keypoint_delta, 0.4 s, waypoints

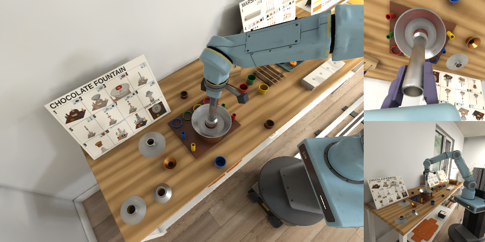R 75 516 370, 1 100 -1, -42 0 -91, 29. Camera 1555, -6 87 50, 100 7 0

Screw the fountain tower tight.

R492501510497500460499500539
